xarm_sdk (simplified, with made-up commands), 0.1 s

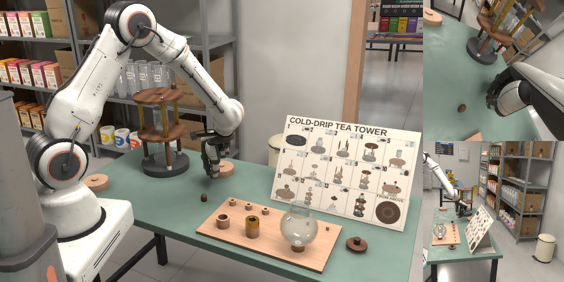R 560 -243 79, 1 -1 -100, 85 52 0, 11, tips 22 50 176, 34 84 178, 9 80 178, -14 58 84, -30 57 76. Camera -641 -561 731, 89 24 -39, 23 -97 -5
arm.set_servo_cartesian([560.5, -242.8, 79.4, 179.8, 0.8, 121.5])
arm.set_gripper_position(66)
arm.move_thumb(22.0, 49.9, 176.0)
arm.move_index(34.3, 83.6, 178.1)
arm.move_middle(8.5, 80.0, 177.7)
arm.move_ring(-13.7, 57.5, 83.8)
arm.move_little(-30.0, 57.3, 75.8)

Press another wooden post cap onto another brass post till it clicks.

arm.set_servo_cartesian([565.3, -224.3, 129.6, 179.9, 0.5, 121.6])
arm.set_gripper_position(0)
arm.move_thumb(22.0, 63.9, 171.9)
arm.move_index(32.3, 75.6, 175.1)
arm.move_middle(8.5, 74.0, 174.7)
arm.move_ring(-14.5, 58.1, 81.1)
arm.move_little(-30.0, 58.3, 72.8)
